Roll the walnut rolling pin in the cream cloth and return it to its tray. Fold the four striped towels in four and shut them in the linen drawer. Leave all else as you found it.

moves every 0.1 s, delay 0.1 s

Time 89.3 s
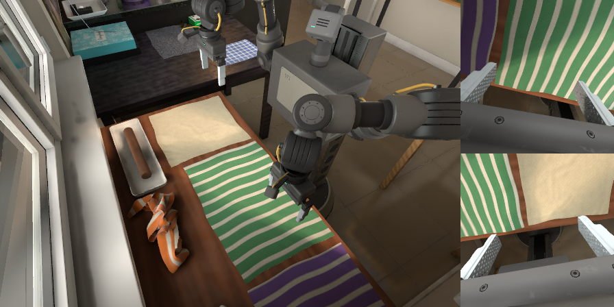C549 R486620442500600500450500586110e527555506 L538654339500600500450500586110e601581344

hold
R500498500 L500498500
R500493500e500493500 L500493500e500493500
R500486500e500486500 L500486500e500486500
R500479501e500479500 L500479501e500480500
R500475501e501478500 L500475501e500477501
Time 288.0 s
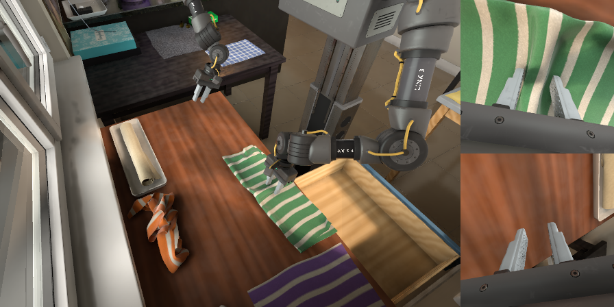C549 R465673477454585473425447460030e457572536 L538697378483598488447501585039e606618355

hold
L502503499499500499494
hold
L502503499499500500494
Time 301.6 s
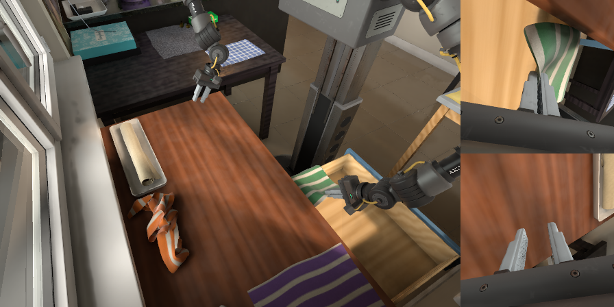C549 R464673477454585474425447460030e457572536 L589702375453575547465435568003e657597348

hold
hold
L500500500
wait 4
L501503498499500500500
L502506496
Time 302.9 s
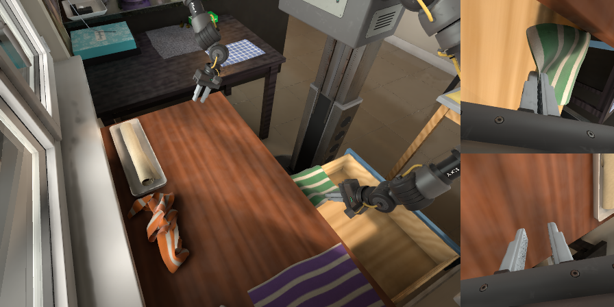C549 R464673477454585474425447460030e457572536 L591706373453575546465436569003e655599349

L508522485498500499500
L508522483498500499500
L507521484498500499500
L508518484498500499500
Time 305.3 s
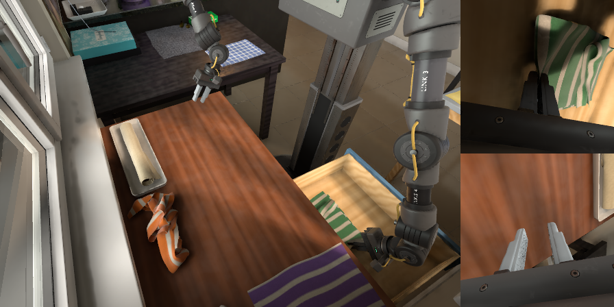C549 R465673477454585474425447460030e457572536 L608729338457582538462445575003e622619358

hold
L500500500500500500510
L500500500500500500506
Le503497496
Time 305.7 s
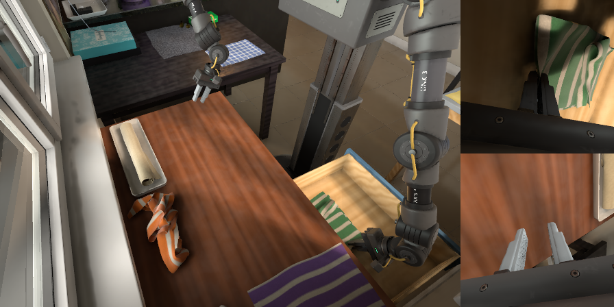C549 R464673477454585474425447460030e457572536 L609729338456582538462445575006e622619358

hold
L501500500500500500497
hold
L500499500500500499511
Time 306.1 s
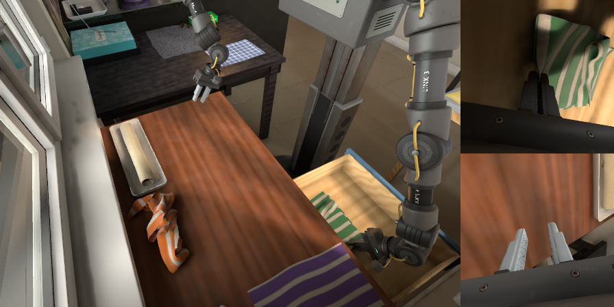C549 R465673476454585474425447460030e457572536 L609729338456582538462445575003e623619357

hold
Le505496497
hold
hold
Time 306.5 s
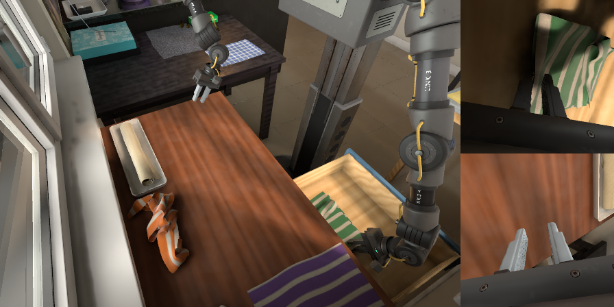C549 R464673476454585474425447460030e457572536 L609729338457582538461446575014e624617356

L500499500
Le506496495
L501498499
L503497497
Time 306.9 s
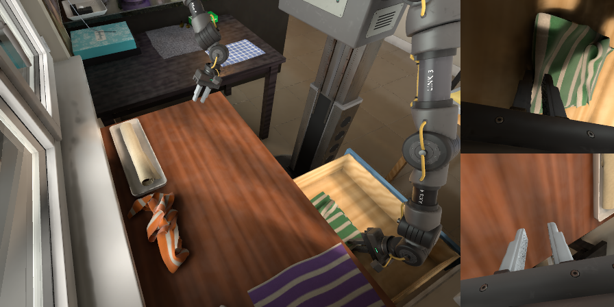C549 R464673477454585474425447460030e457572536 L609729338457582538461446575014e625616355

L504496494499500500500
L505496493
L506495490
L507494489499500499500
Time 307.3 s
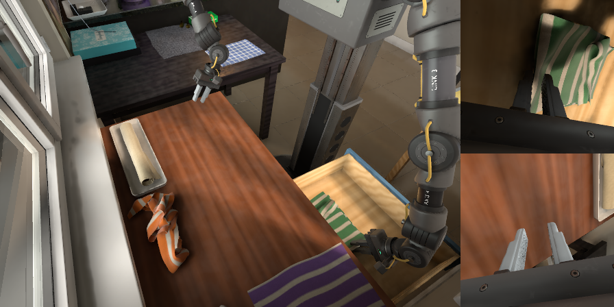C549 R465673476454585474425447460030e457572536 L611727335457583537461446575014e627615353

L508493489
L509493489499500499500
L508493490
L506492490499500500500
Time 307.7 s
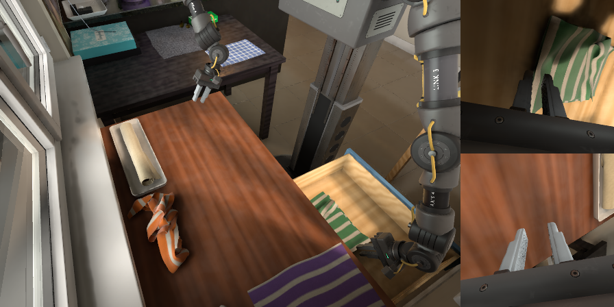C549 R464673476454585474425447460030e457572536 L614725331458584536461448576014e628613352

L505492492
L504492495499500499500
L503492498
L502489498
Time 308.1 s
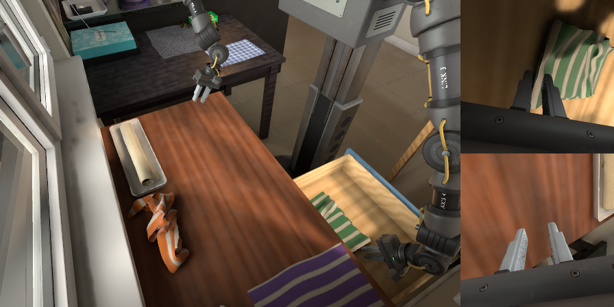C549 R464673477454585474425447460030e457572536 L615722328459584535460449576014e631610348

L500488499
L500487499
L500489500
L501491500
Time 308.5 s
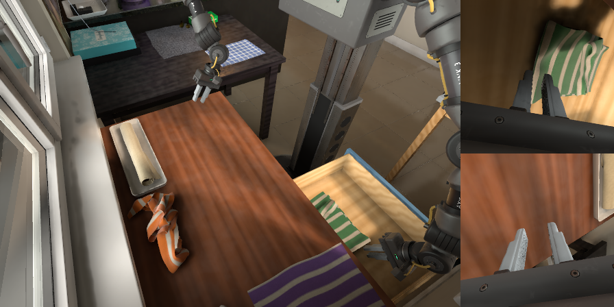C549 R464673476454585474425447460030e457572536 L616717327459584535460449576014e637602343

L500495500
hold
hold
hold
L498501502501500501497
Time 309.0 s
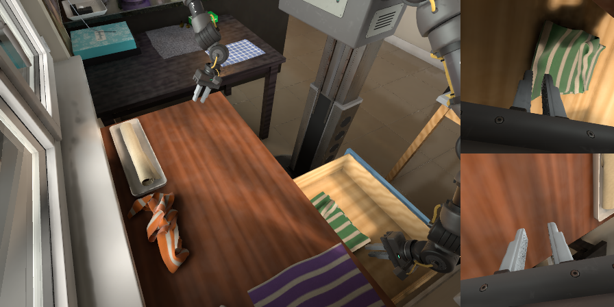C549 R465673476454585474425447460030e457572536 L616715327459584535460449576014e639599341

L496501506501500501495
L492503511
L490504514
L487505517501500501500
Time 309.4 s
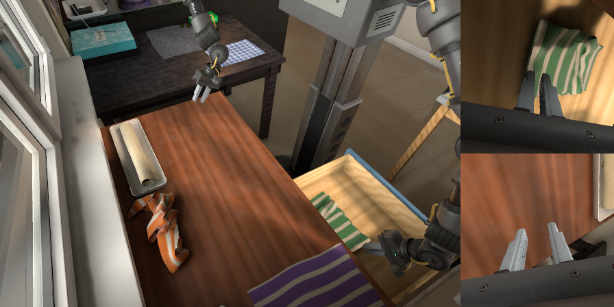C549 R464673476454585474425447460030e457572536 L614716330458584535461448576008e639599342

L486505518
L486506519
L486506518
L487507516501500500503
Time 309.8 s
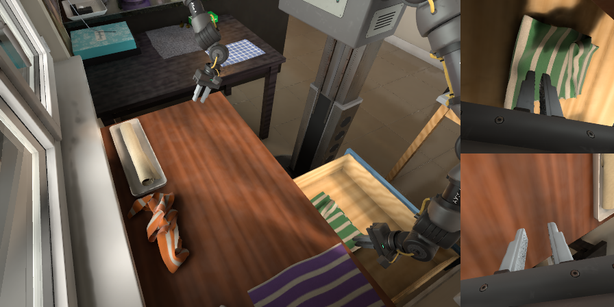C549 R464673477454585474425447460030e457572536 L608719338458583536461447575008e640600343

L489509516501500500491
L489512515
L489514515
L489514515
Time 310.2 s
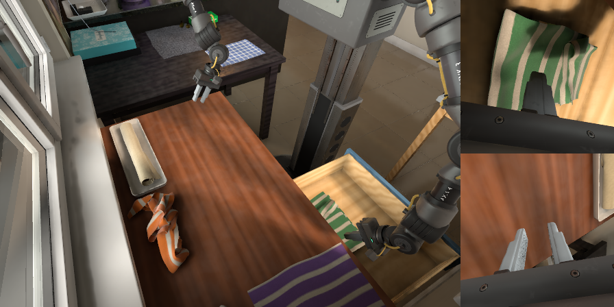C549 R464673477454585474425447460030e457572536 L603723344458583537461446575000e639603345

L490513516
L490510515
L490508516
L490505516
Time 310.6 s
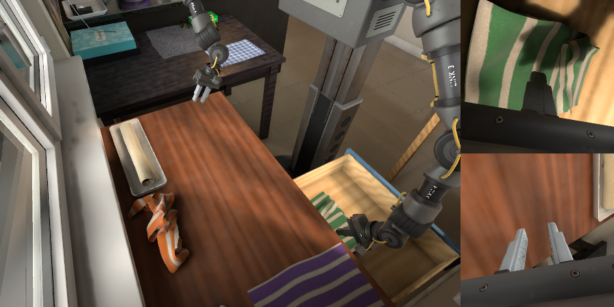C549 R464673477454585474425447460030e457572536 L599728350458583537461446575000e636608348

L490503517
L490501517
L491501516
L491501516
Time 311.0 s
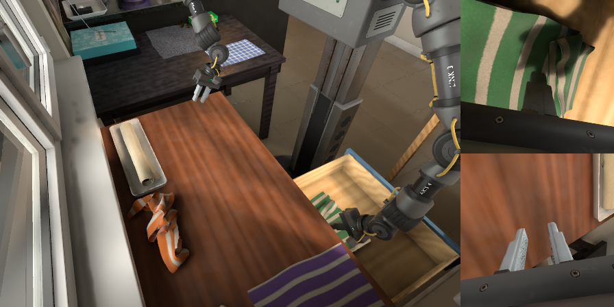C549 R464673477454585474425447460030e457572536 L596729356458583537461447575000e636609349

L491501516
L491500516
L491500515
L491500516
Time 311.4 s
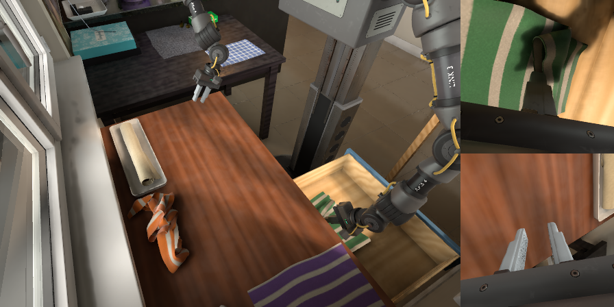C549 R464673477454585474425447460030e457572536 L591729363458583537461447575000e637610350

L491500516499500500500
L492500516
L492500515
L492500516499500500500
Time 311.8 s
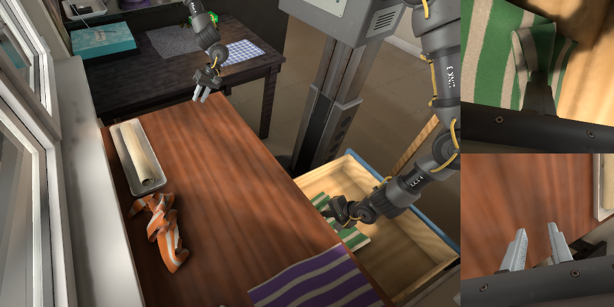C549 R464673477454585474425447460030e457572536 L588729369458583536461447575000e637610352

L492501516
L492500516499500499500
L492500515
L492500515499500499500
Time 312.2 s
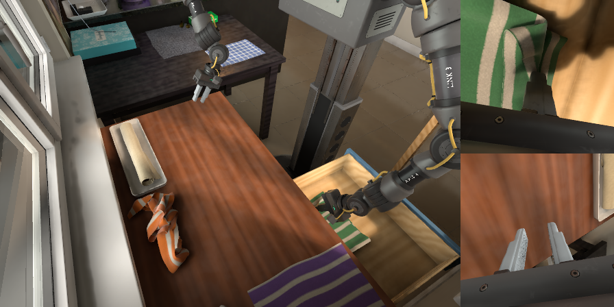C549 R464673477454585474425447460030e457572536 L585729375458584535461448576000e638612353

L492500516
L492500516499500500500
L492500516498500500500
L491500517498500499500
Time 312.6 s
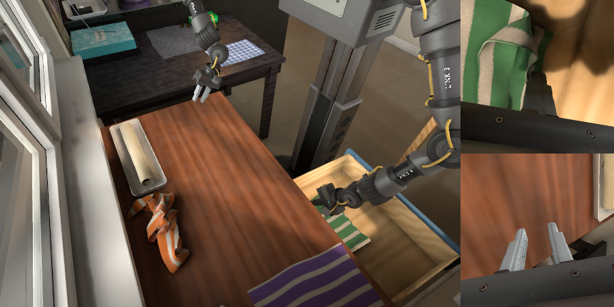C549 R464673477454585474425447460030e457572536 L582729382459585534460450577000e638613355

L491499517498500499500e496503502
L493499513
L495499509499501499500
L498497505
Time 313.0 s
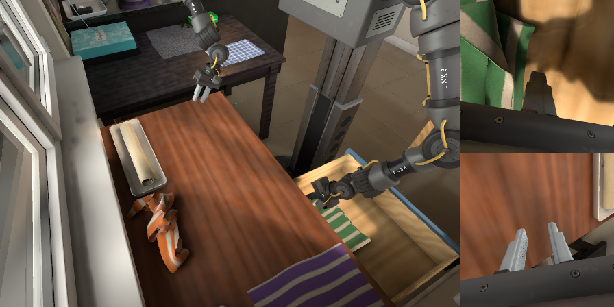C549 R464673477454585474425447460030e457572536 L578729388460586532460452578000e636614356

L500494503500500500500
L502489500
L501485500
L501481500
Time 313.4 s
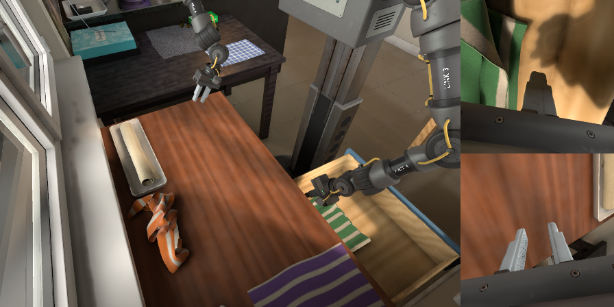C549 R464673477454585474425447460030e457572536 L578726389460586532460453578000e638613355

L501479500
L501477499
L502476499
L502476500
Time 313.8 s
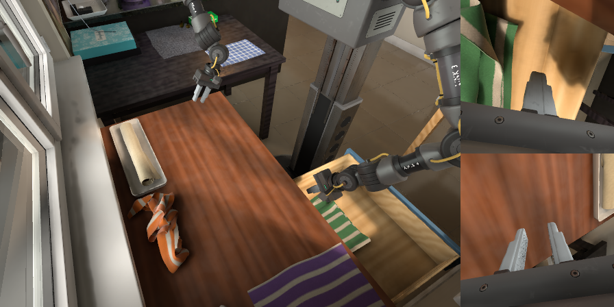C549 R464673477454585474425447460030e457572536 L579717388460586532460453578000e641608351

L501477500
L501477498
L502476496
L503475494
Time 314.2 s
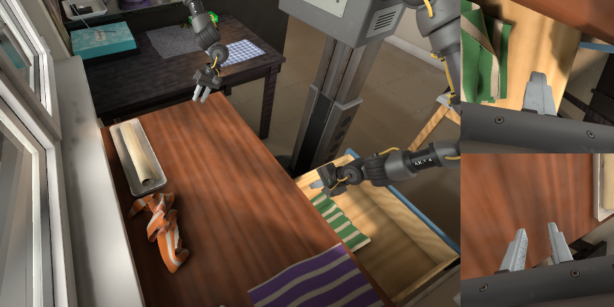C549 R464673477454585474425447460030e457572536 L579708388460586532459453578000e645602347

L504476493
L504480494
L503486496
L501492498
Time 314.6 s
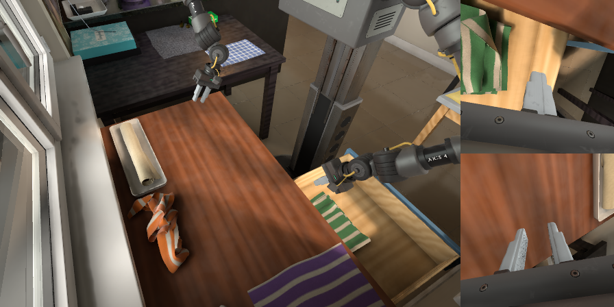C549 R465673476454585474425447460030e457572536 L581699385460586532460453578000e648595342

hold
hold
hold
L501502496499500501500
L502503491498499502500
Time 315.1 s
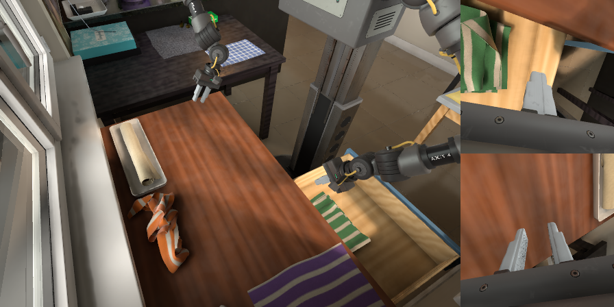C549 R464673477454585474425447460030e457572536 L581698385460586532460453578000e649594341

L505506484497498503500
L507509478497498503500
L508512472497498503500
L508513468497497504500e501497499
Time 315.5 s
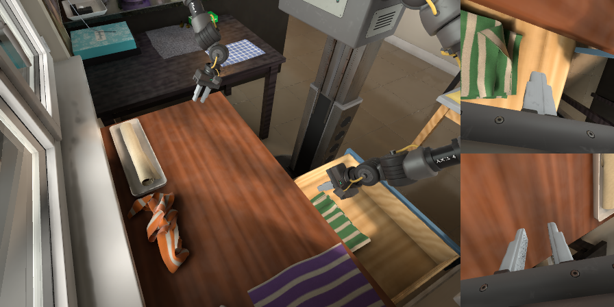C549 R464673477454585474425447460030e457572536 L583700378456586528460454579000e650593342

L508514467497497504500
L508514468496497504500
L506515471496498504500
L505515474496498504500
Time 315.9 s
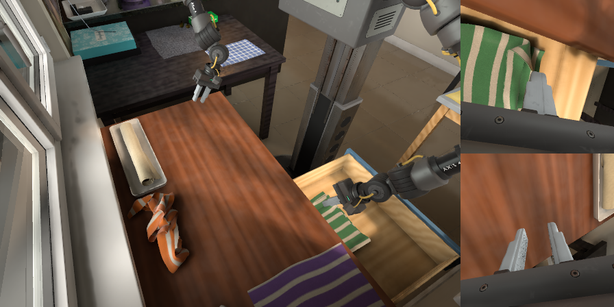C549 R464673476454585474425447460030e457572536 L586706365451584522459455580000e651592342

L503516477496497504500
L502517479496497504500
L501519480496497504500
L500520481497498503500
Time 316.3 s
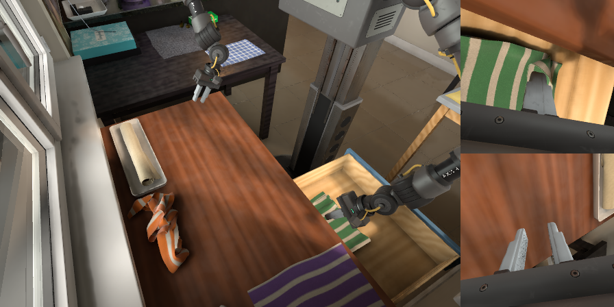C549 R465673477454585474425447460030e457572536 L587713356445582516459457580000e651596345

L500521483497498503500
L499520484496498504500
L499518489496497503500
L499516492497498502500
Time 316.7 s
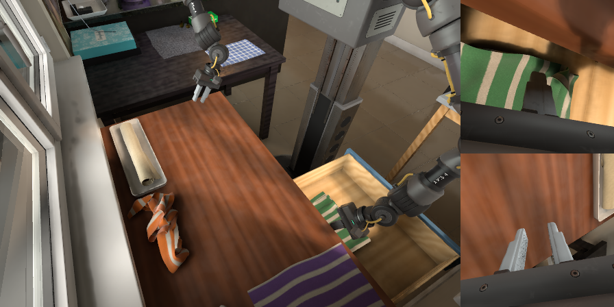C549 R464673476454585474425447460030e457572536 L587721349441580511459458581000e647604350

L498513497
L496512499499499501500
L495510503
L495509505
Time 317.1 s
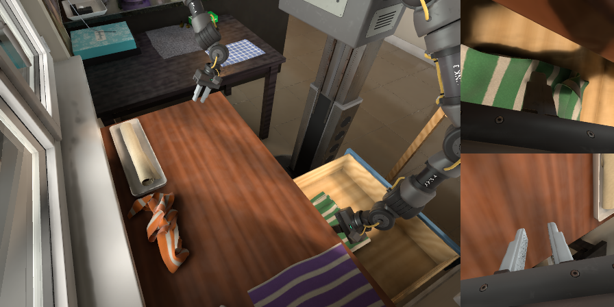C549 R464673477454585474425447460030e457572536 L586726348439579508458459581000e644609354

L495506506
L495505509
L494503510
L494502511
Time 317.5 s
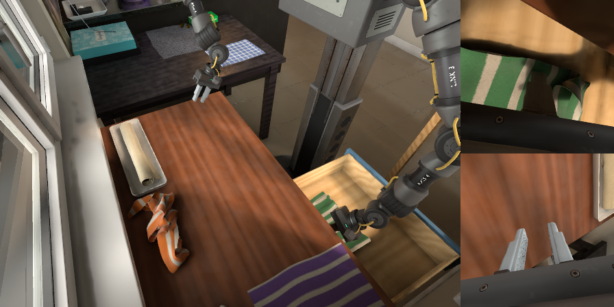C549 R464673477454585474425447460030e457572536 L584729351439579508458459581000e642612356

L492500513
L492500515
L491500516
L491501517
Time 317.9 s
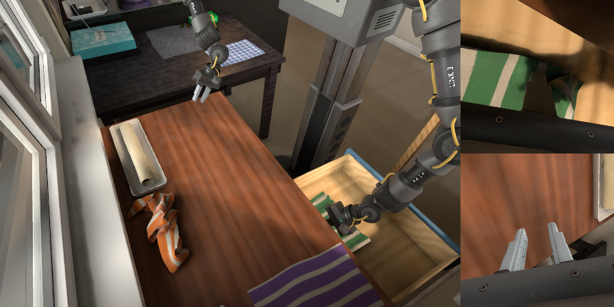C549 R464673476454585474425447460030e457572536 L581729355439579508458459581000e642613358

L491500517
L492500516e497502500
L492500515e497502500
L491500515e498503502
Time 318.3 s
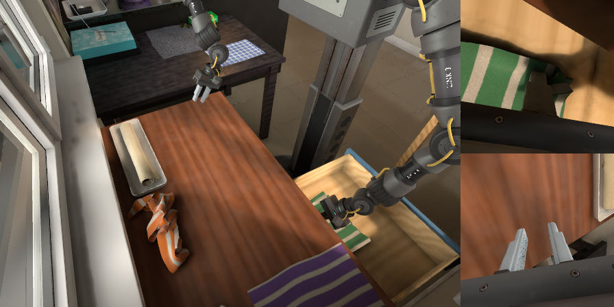C549 R465673477454585474425447460030e457572536 L577729363439579508458459581000e642615359

L492500516
L492500517
L493500516
L493500515
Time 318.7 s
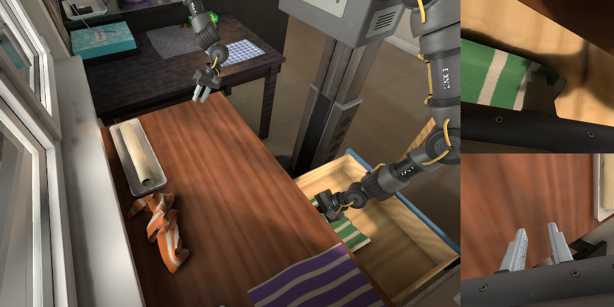C549 R464673477454585474425447460030e457572536 L574729369439579508458459581000e641616360

L494500513
L495500511
L496499509
L497499506
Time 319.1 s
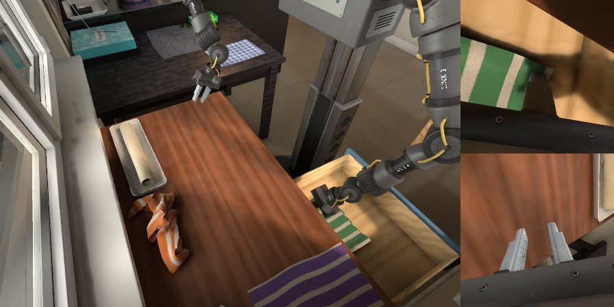C549 R464673477454585474425447460030e457572536 L572729374439579508458460581000e641617362

hold
hold
hold
L502497501500501499500
L504492501500503498500
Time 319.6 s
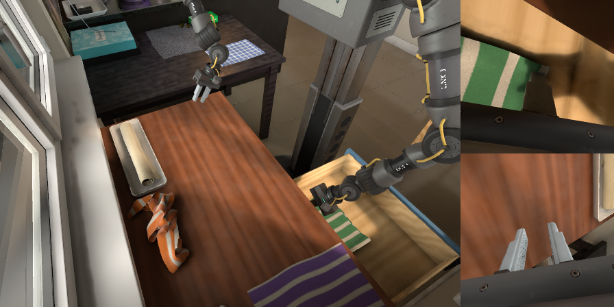C549 R464673477454585474425447460030e457572536 L571729375439579508458459581000e641618363

L507485502500504498500
L509480502500504498500
L510476503500504497500
L510473502500504497500
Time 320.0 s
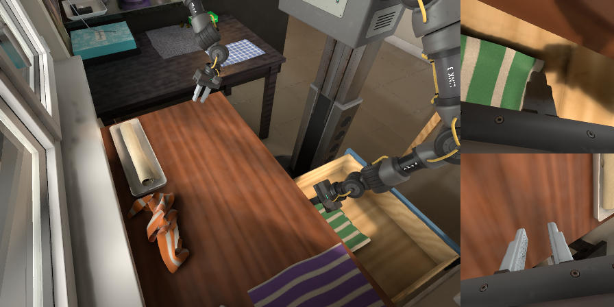C549 R464673477454585474425447460030e457572536 L574724376442581511461461583000e644613358

L509472500500505497500
L508473499500506497510
L505474496497507497507
L503474495493509497509
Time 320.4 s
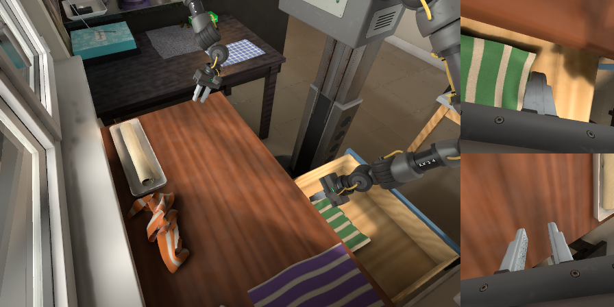C549 R464673477454585474425447460030e457572536 L578712376447584514465463586003e649604351

L502472493490512497500
L502471491489513497508e499476480
L503470489489514496500
L503471489488514496504
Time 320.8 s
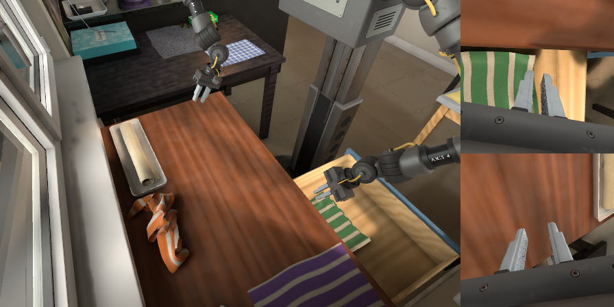C549 R465673477454585474425447460030e457572536 L579700373453588510479477595012e650595343

L503473488488515496500
L502476487488515496504
L502480485488514496500
L502485485488514496507
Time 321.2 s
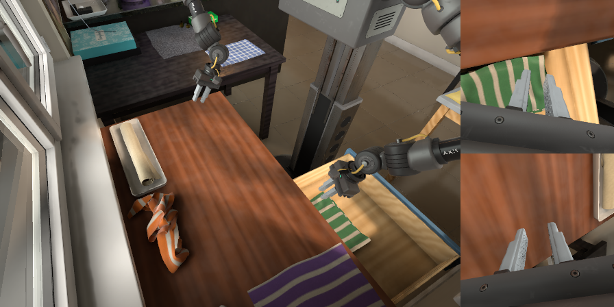C549 R464673477454585474425447460030e457572536 L580690367460591504498495600020e650586337

L501489483491514495500
L498492480494514495506
L494493476495514495500
L492494474495514494507
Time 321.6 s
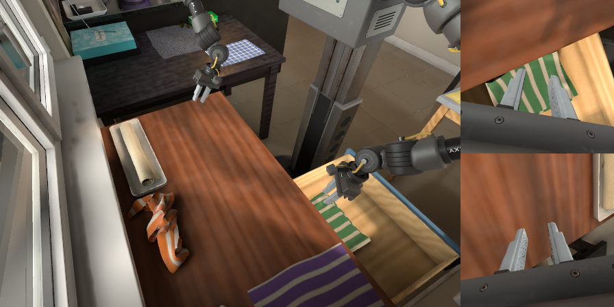C549 R465673477454585474425447460030e457572536 L580685360466594501518506598033e648581334

L489495471495514494500
L486495468495514495507
L483495466496514495500
L483496466496514494506
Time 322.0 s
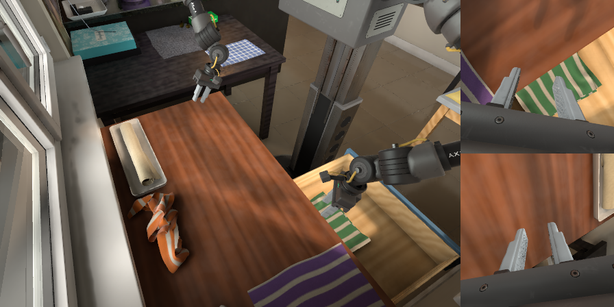C549 R464673477454585474425447460030e457572536 L575683348473596500537511592047e643579330

L482497467495514494500
L482498468495513495507
L483498470495513495500
L485499472496513495500
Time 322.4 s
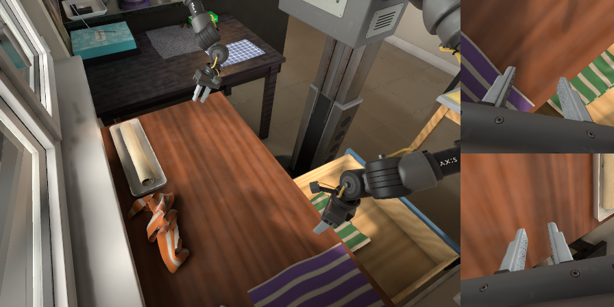C549 R464673476454585474425447460030e457572536 L568682335480598499555513583060e635580328

L485500474497513495500
L485502475499512495500
L484504475499511495500
L484506475499511495500
